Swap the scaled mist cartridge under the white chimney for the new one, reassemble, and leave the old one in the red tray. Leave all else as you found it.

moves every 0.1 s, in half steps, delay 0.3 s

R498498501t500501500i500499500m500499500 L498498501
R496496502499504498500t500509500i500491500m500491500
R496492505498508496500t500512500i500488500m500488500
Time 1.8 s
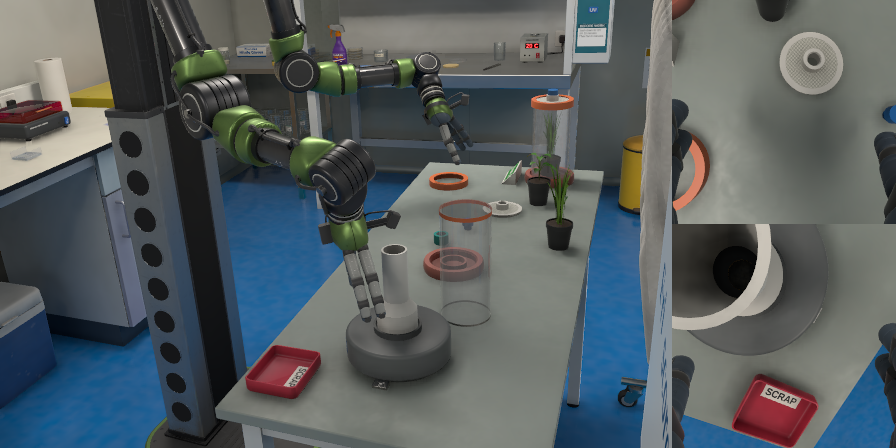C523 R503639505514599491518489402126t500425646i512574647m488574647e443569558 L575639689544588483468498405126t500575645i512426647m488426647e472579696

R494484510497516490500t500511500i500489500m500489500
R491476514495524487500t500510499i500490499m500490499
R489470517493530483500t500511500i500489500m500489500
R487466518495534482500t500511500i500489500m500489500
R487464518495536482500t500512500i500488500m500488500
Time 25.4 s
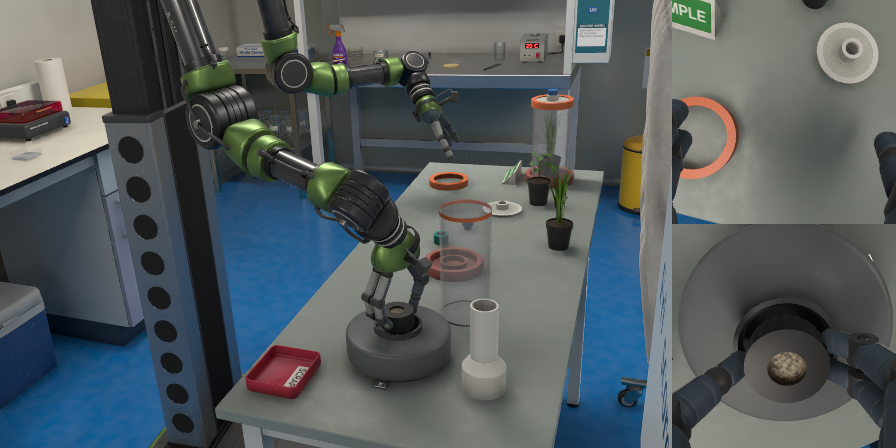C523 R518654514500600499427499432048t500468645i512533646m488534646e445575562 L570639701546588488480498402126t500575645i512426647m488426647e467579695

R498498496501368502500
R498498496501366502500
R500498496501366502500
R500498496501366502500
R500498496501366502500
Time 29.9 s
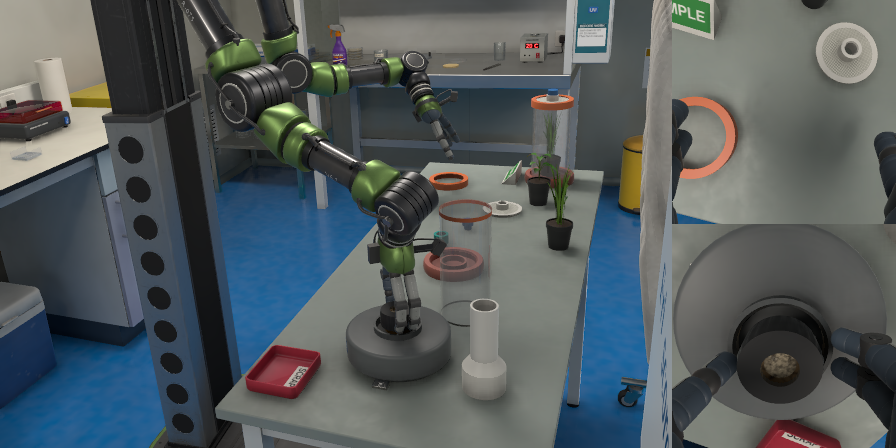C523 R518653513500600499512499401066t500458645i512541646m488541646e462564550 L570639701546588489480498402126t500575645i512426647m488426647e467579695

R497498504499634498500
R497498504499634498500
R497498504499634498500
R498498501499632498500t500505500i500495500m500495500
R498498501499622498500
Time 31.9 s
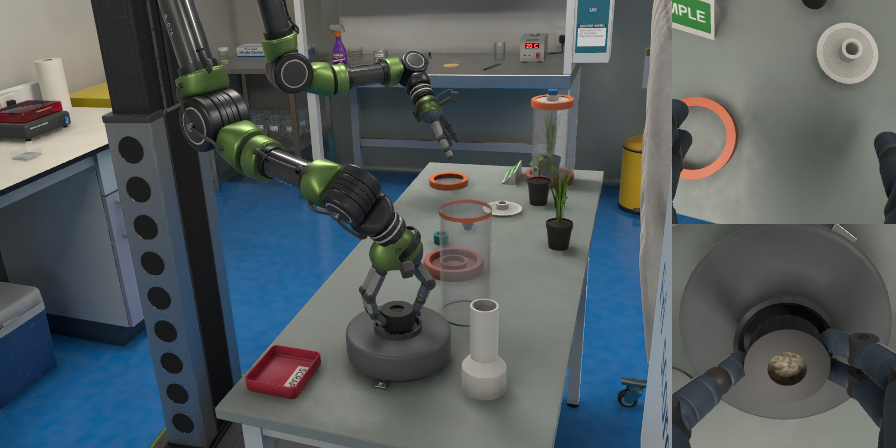C523 R518653514499600499406499465048t500468645i512533646m488534646e441577568 L570639701546588489480498402126t500575645i512426647m488426647e467579695

R498498496502366499500
R498498496501368502500
R497498495501368502500
R499498494501368502500
R499498494501366502500
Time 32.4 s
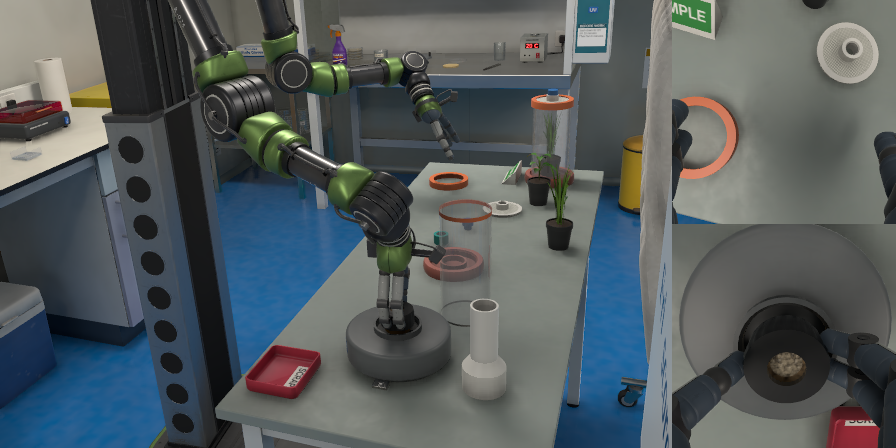C523 R518653514501600499481499402048t500467645i512533646m488533646e454570555 L570639701546588488480498402126t500575645i512426647m488426647e467579695

R500498496501366502500
R500498496500366500500
R500498496500366500500
R500498496498366501500
R502498495498368501500
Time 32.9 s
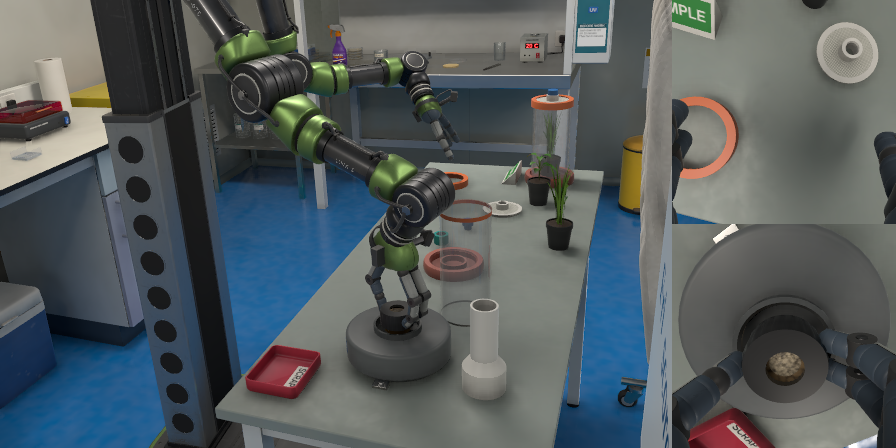C523 R518653514500600500573500432048t500466645i512532646m488532646e468561549 L570639701546588488480498402126t500575645i512426647m488426647e467579695

R502498495498368501500
R503498496498366501500
R503498496498366501500
R503498496497366499500
R503498496497366499500
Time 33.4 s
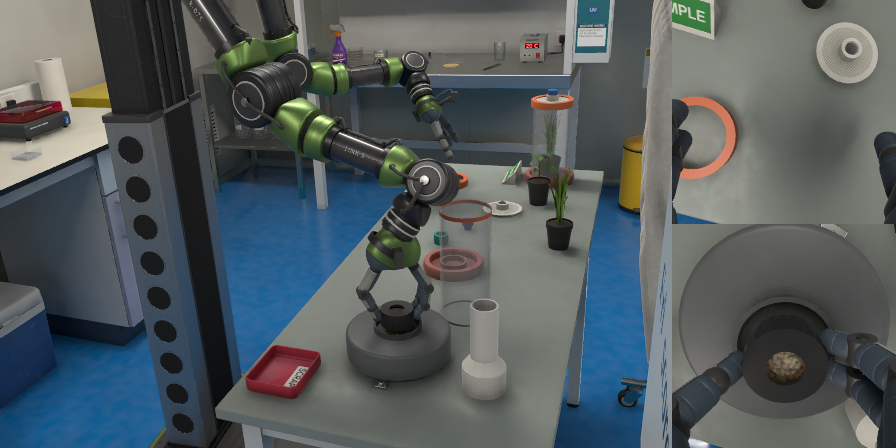C523 R517653514501600501597499526048t500467645i512532646m488532646e466565558 L570639701546588488480498402126t500575645i512426647m488426647e467579695

R504498498497366499500
R502500499497366499500
R502500499499368498500
R502498499498372496500
R502498499498378496500t500532488i500476493m500476493
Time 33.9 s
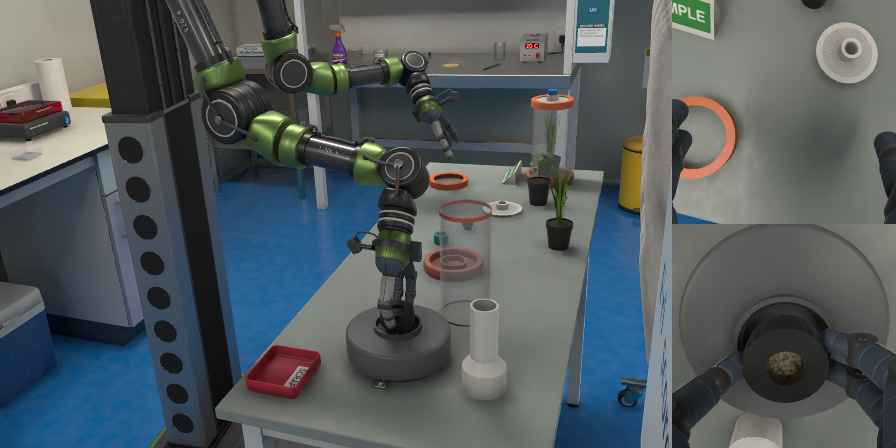C523 R517653514499600501529499596048t500467645i512532646m488533646e451574569 L570639701546588488480498402126t500575645i512426647m488426647e467579695

R502498499498402496500t500516497i500488498m500488498
R502498499498438496500t500499500i500500501m500500501
R500498500498470496500t500498500i500501500m500501500
R501500502499492498500t500497500i500502500m500502500
R499502503500524500500t500496500i500503499m500503499
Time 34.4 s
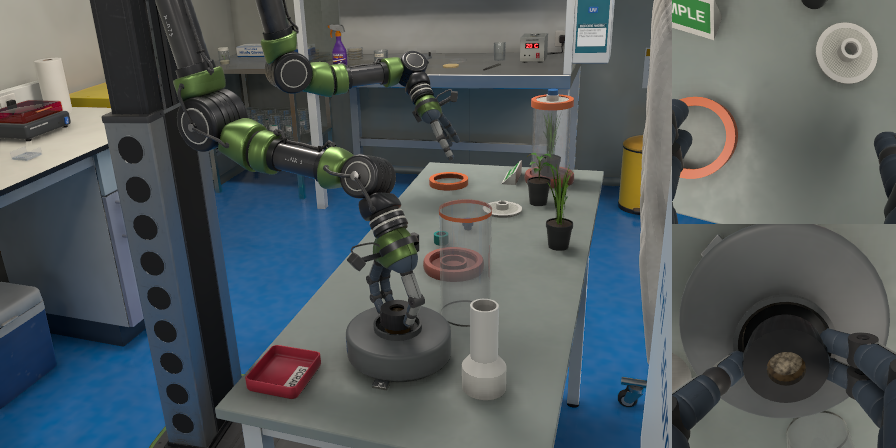C523 R518653513499600501444499583049t500467645i512533647m488534646e438578575 L570639701546588489480498402126t500575645i512426647m488426647e467579695

R498500501500562500500t500493500i500506499m500506499
R498500501500596500500i500506500m500505500
R499498498498618501500t500496500i500504500
R501496497498628501500
R501496497497634499500t500500501
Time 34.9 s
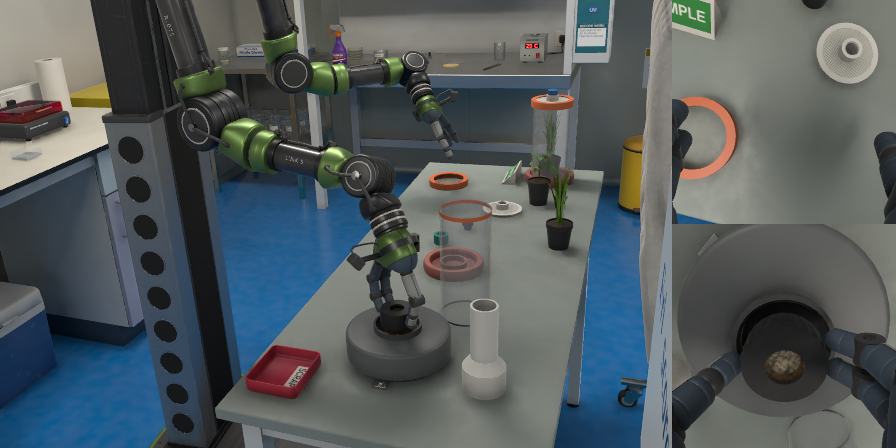C523 R518653514500600501457499590061t500460645i512538646m488538646e438578575 L570639701546588489480498402126t500575645i512426647m488426647e467579695

R499498498498636501500
R499498498498636501500
R499498498500634500500
R498496501500634500500
R497496499501634502500
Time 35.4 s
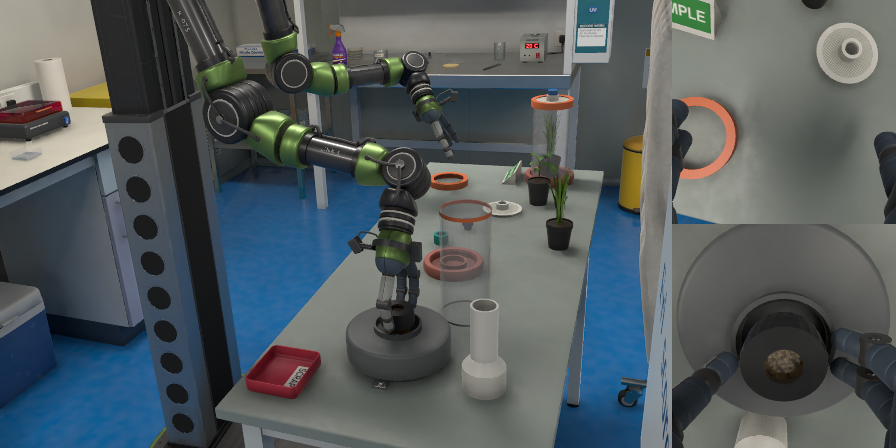C523 R518653514501600500552499585066t500458646i512541647m488541647e452574569 L570639701546588489480498402126t500575645i512426647m488426647e467579695

R497496499501636502500
R497498499501636502500
R496498500503634501500
R496496500502634499500
R496496500502634499500
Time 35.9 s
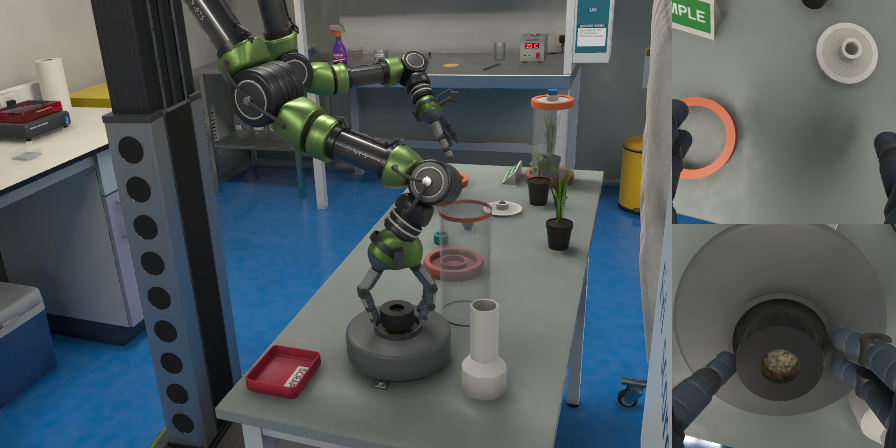C523 R518653513501600499600499498066t500458646i512541647m488541647e467564558 L570639701546588488480498402126t500575645i512426647m488426647e467579695

R496498500500634500500
R496498502503634501500
R498498501502636499500
R496498502502636499500
R496498502500636500500
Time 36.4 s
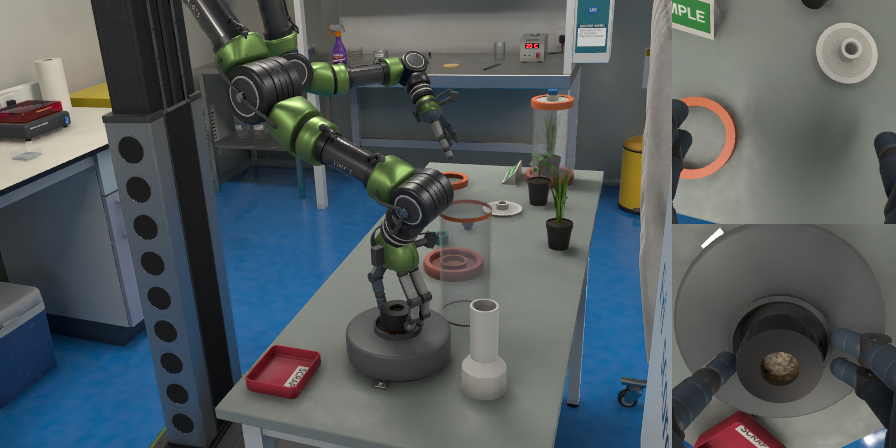C523 R518653513500600499550499413066t500458646i512541647m488541647e467561549 L570639701546588489480498402126t500575645i512426647m488426647e467579695

R496498502502634499500
R497498504501634497500
R497498504499634498500
R497498504499634498500
R498498501499634498500
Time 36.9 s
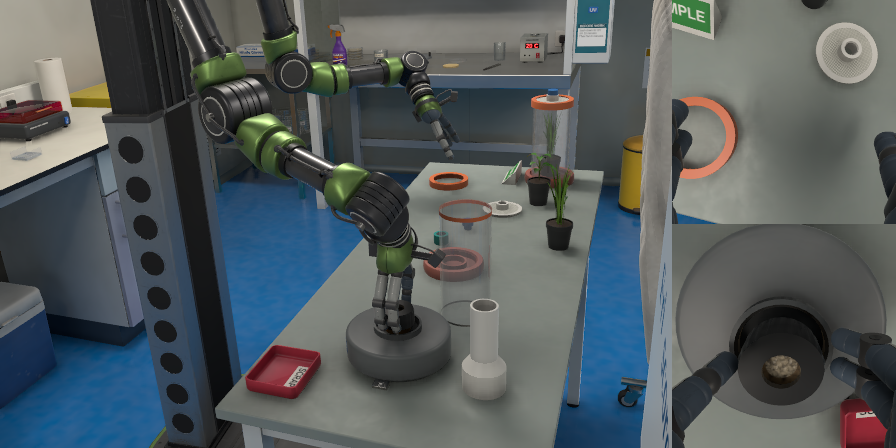C523 R518653513499600500450500414066t500458646i512541647m488541647e453570555 L570639701546588489480498402126t500575645i512426647m488426647e467579695

R498498501499632498500t500505500i500495500m500495500
R498498501499622498500
R501498502499600498500i500495500m500495500
R501498502499562498500t500505500i500495500m500495500
Rt500505500i500495500m500495500
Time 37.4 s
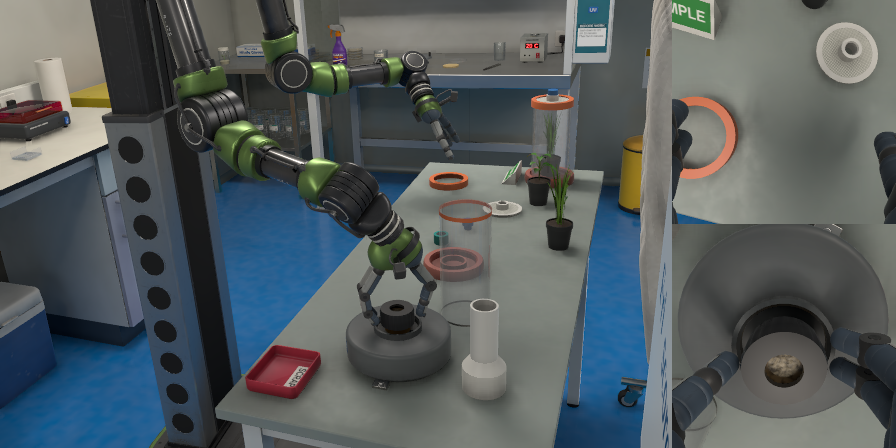C523 R518653513499600501400499499062t500460646i512540647m488539647e439577569 L570639701546588489480498402126t500575645i512426647m488426647e467579695

Rt500505500i500495500m500499500
Rt500502500i500499500m500499500
Rt500515496i500489498m500488498
R498500501500488500500t500527491i500480495m500478495
R498500501500452500500t500534486i500473492m500472492
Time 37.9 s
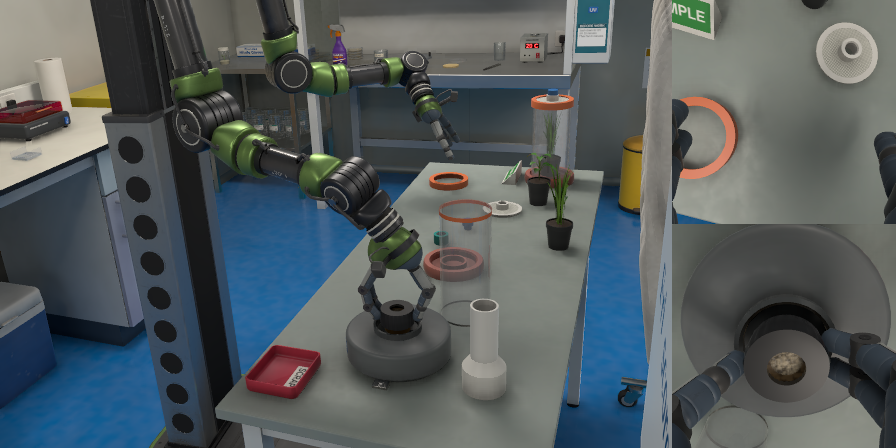C523 R518653513500600500406500534052t500466646i512534647m488536647e436579573 L570639701546588489480498402126t500575645i512426647m488426647e467579695

R496500502500412500500t500532488
R496498502500384500500t500533487i500473492m500472492
R496498500499372498500
R497498499501368497500
R497498499502368499500
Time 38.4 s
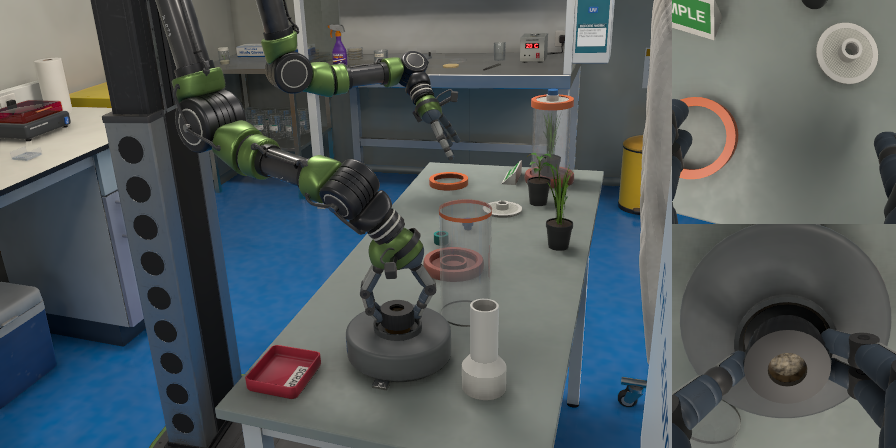C523 R518653514499600500400499502048t500468645i512533646m488534646e438578571 L570639701546588489480498402126t500575645i512426647m488426647e467579695

R496498497502366499500
R496498497502366499500
R498498496502366499500
R498498496501368502500
R498498496501368502500
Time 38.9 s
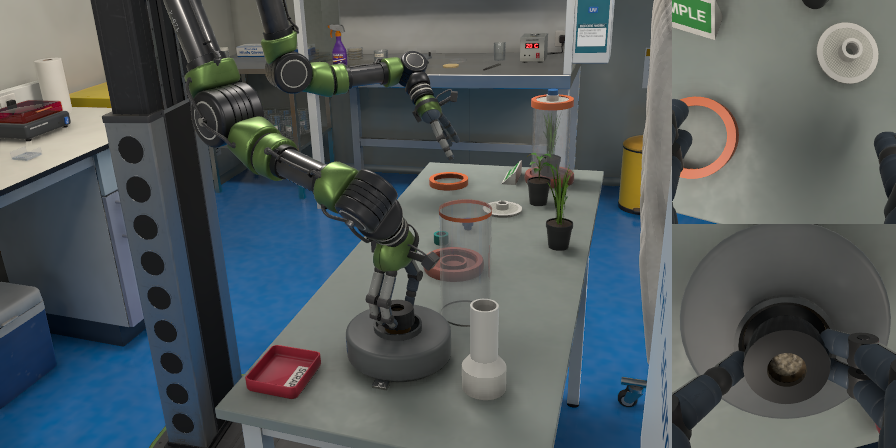C523 R518653514500600499445499416048t500468645i512532646m488534646e448573559 L570639701546588488480498402126t500575645i512426647m488426647e467579695

R497498495501368502500
R499498494501366502500
R500498496500366500500
R500498496500366500500i500476493m500475493
R500498496498366501500
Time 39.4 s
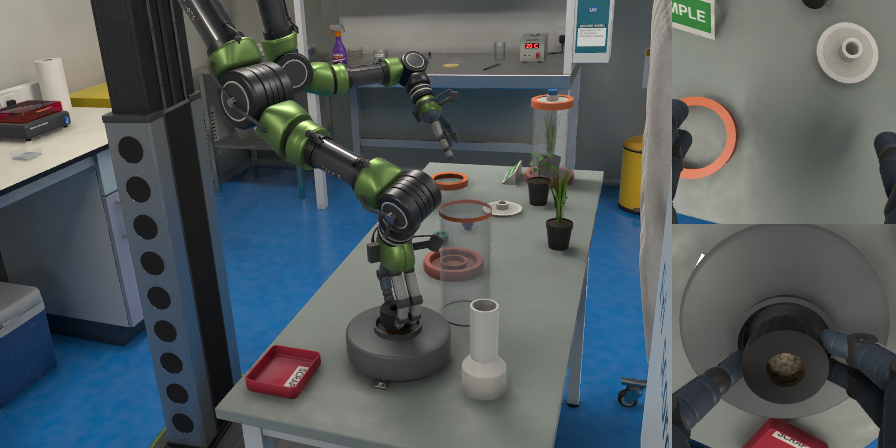C523 R518653514501600500542500409048t500467645i512532646m488533646e463563550 L570639701546588488480498402126t500575645i512426647m488426647e467579695

R500498496498366501500
R502498495498366501500
R502498495498368501500
R502498495498368501500
R503498496497366499500
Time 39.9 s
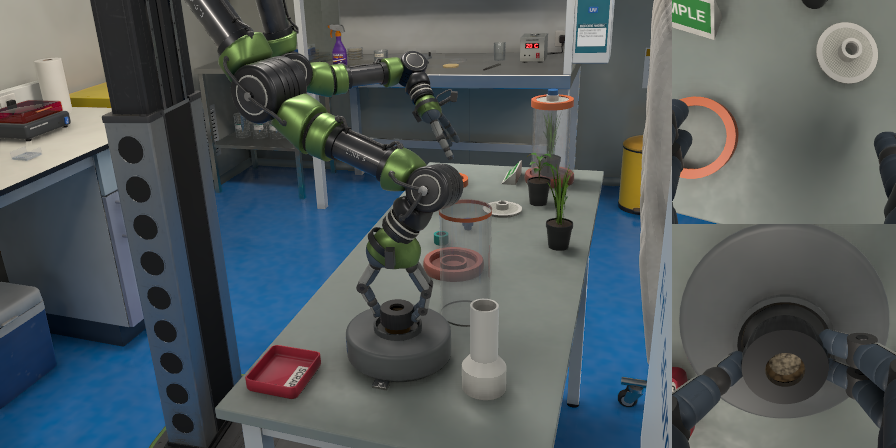C523 R518653514501600501599499488048t500467645i512532646m488533646e469562554 L570639701546588488480498402126t500575645i512426647m488426647e467579695

R503498496497366499500
R503498496497366499500
R501498497499366498500
R502498499499366498500
R502498499499368498500
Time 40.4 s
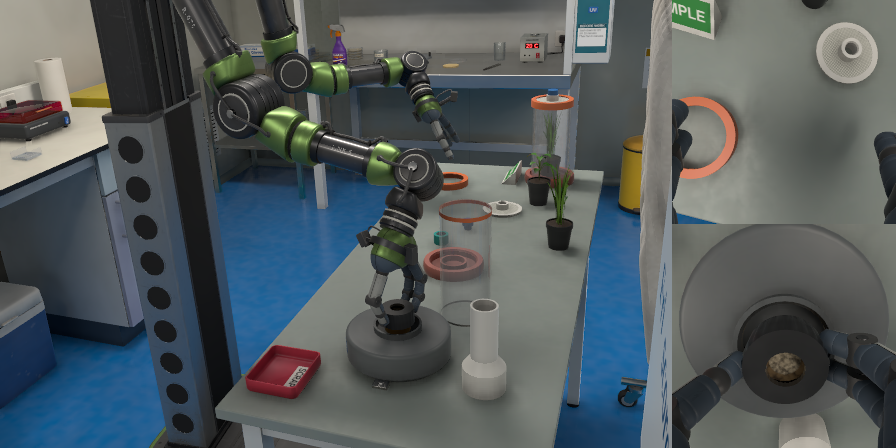C523 R517653514500600501563499578048t500467645i512532646m488533646e458571566 L570639701546588488480498402126t500575645i512426647m488426647e467579695

R502498499498372496500
R500498500498380496500
R502498499498406496500
R502498499496442497500
R500494500498472496500
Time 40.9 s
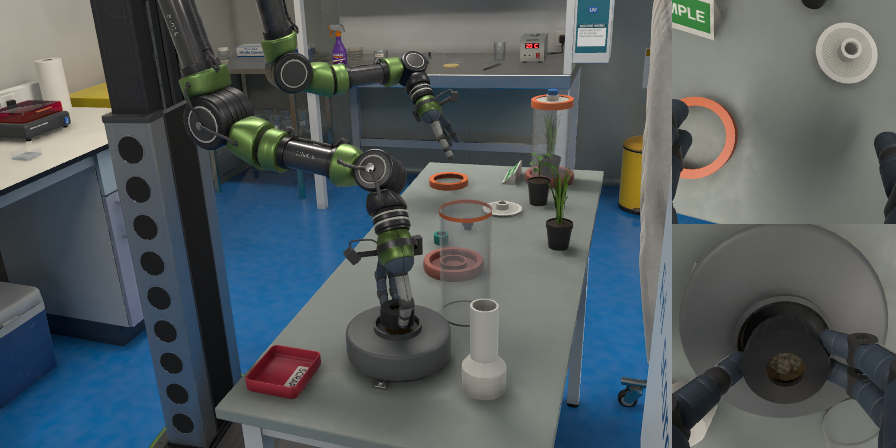C523 R518652514499600502468498595048t500467645i512532646m488533646e442578573 L570639701546588489480498402126t500575645i512426647m488426647e467579695

R500490500
R500490500
R498494501500500500500
hold
hold
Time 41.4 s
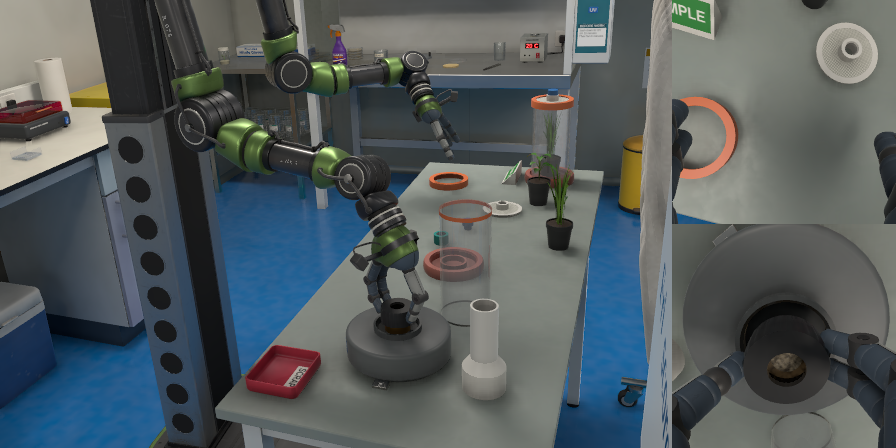C523 R518652513500600500437500578048t500468644i512532646m488534646e437579575 L570639701546588489480498402126t500575645i512426647m488426647e467579695

hold
R498482501
R498464501
R494440505500502500500
R488430515500506500500
R464452544500518500500
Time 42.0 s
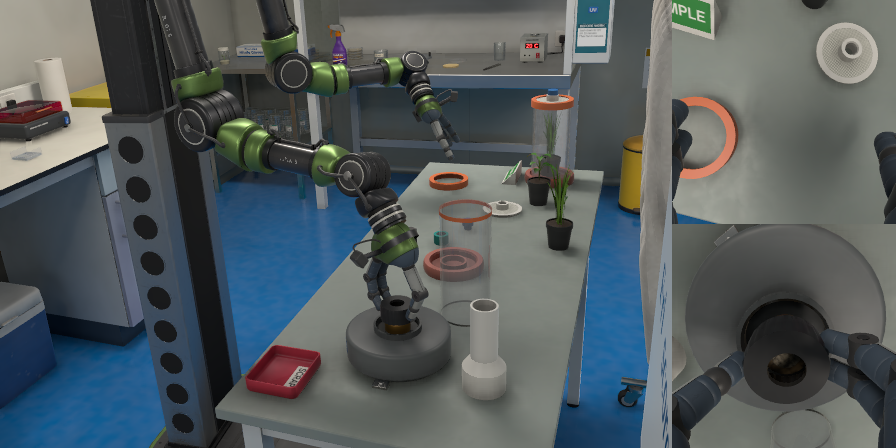C523 R518650514500600500437500578048t500468644i512532646m488534646e437579575 L570639701546588489480498402126t500575645i512426647m488426647e467579695

R441488572500528500500
R426518591500536500500
R424534596500538500500
R425544594500538500500
R429550589500538500500
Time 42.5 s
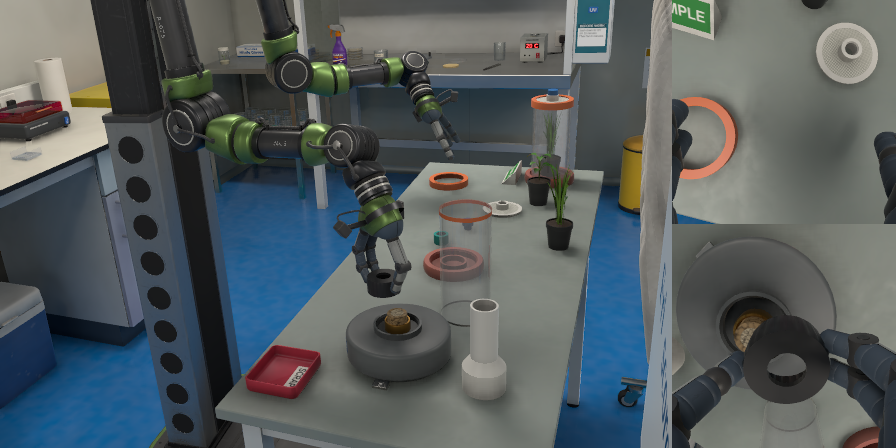C523 R511641522500600500447500585048t500468644i512532646m488534646e430580581 L570639701546588489480498402126t500575645i512426647m488426647e467579695

R435554579500534500500
R447558566502528499500
R460566548502520499500
R474574532503512501500
R486570516501506502500
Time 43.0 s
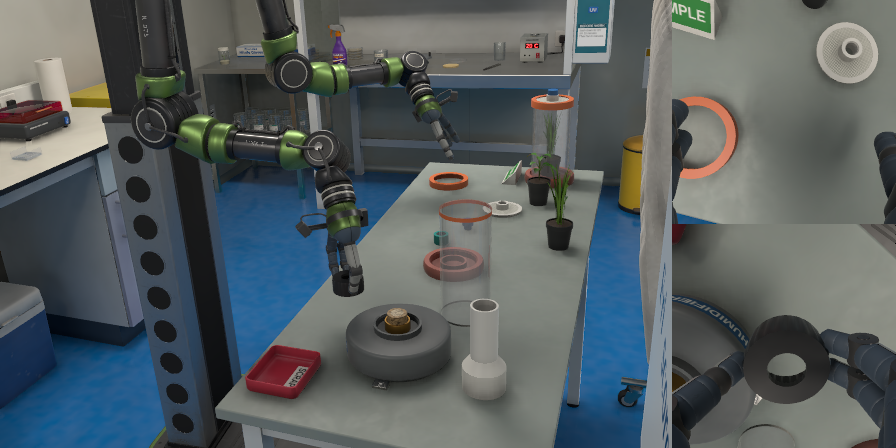C523 R496651542500600499473501596048t500468644i512532646m488534646e413580589 L570639701546588488480498402126t500575645i512426647m488426647e467579695

R494560505
R498544501
R498530501
R498518501
Rt500533488i500474492m500473492
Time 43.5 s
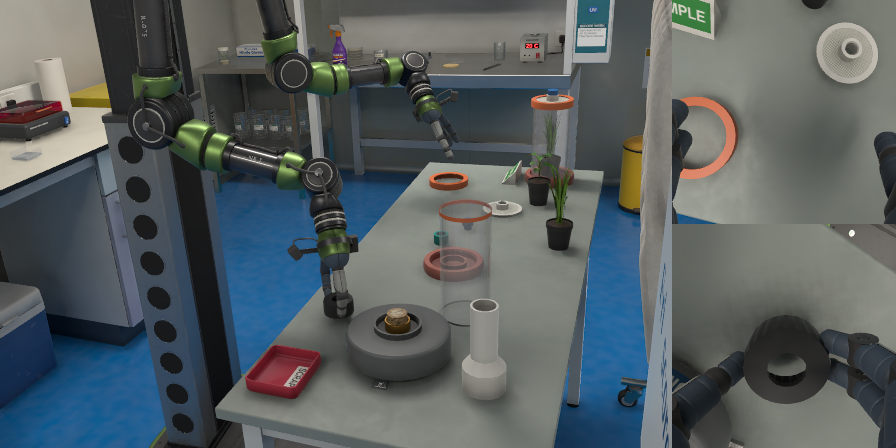C523 R492666548500600500480500598048t500468644i512532646m488534646e411580589 L570639701546588488480498402126t500575645i512426647m488426647e467579695

hold
hold
R497502499
hold
Rt500517496i500487497m500486497
R497500499t500499500i500499500m500499500
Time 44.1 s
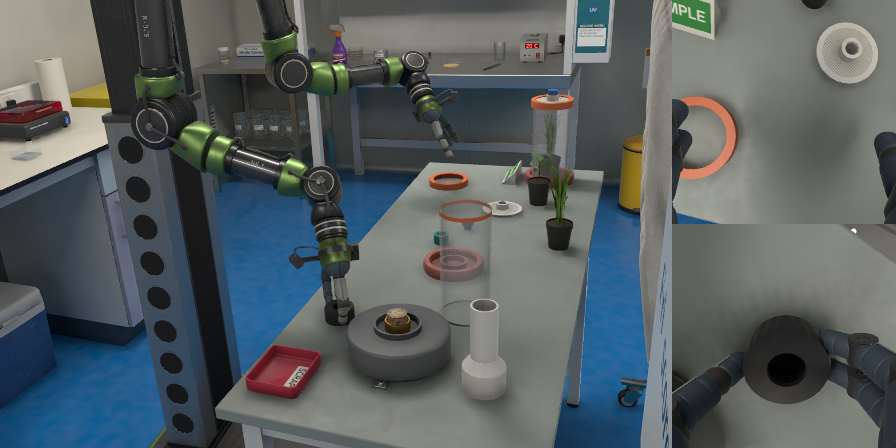C523 R492669548500600500480500598048t500468644i512532646m488533646e412580588 L570639701546588488480498402126t500575645i512426647m488426647e467579695

Rt500498500i500501500m500501500
Rt500497500i500502500m500502500
Rt500498500i500504500m500504500
R498500501t500494500i500507500m500507500
Rt500493500i500507500m500507500
Rt500495501m500504501
Ri500502501
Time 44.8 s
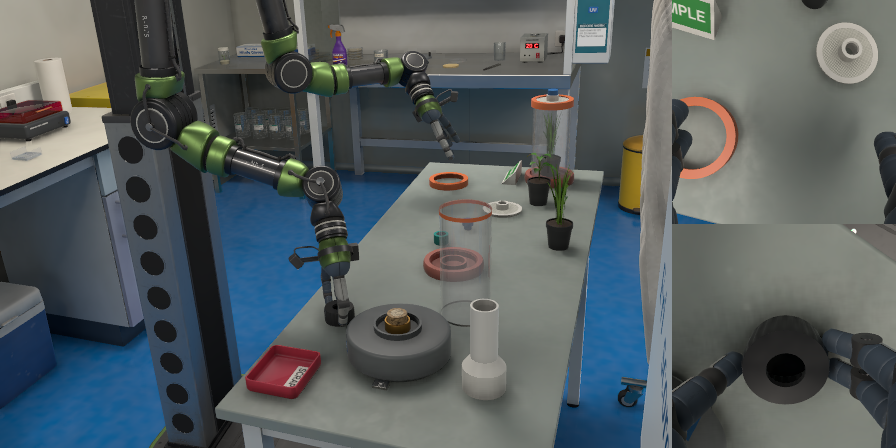C523 R492669548500600500480500598055t500464645i512536646m488537646e412580588 L570639701546588488480498402126t500575645i512426647m488426647e467579695

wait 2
Rm500499500
R497498499
R497496499
R497488499
R498474501
R498452501
